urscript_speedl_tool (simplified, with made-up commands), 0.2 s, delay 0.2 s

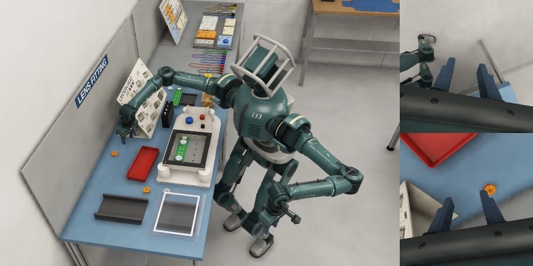R -402 1255 1316, -17 98 13, -59 0 -81, 45. L 246 1191 743, -2 100 0, -78 -1 -63, 38. Base. Camera 1364, -1 68 73, 100 2 0

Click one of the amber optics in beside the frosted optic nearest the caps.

right: speedl(in_tool([-0.099, 0.055, 0.062, -0.12, 0.06, -0.64]), a=5)
right: rq_move(150)
left: speedl(in_tool([0.000, 0.000, 0.000, 0.00, 0.00, 0.00]), a=5)
left: rq_move(167)
set_base([0.000, 0.000, 0.00])
